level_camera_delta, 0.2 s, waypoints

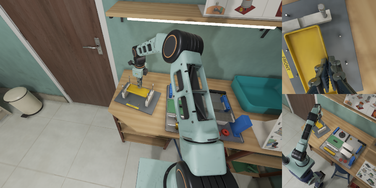R -8 637 609, 0 100 0, 41 0 91, 2. Base. Camera 737, 0 77 64, 100 0 0

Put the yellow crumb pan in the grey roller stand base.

R500536500500500501498 B500500500
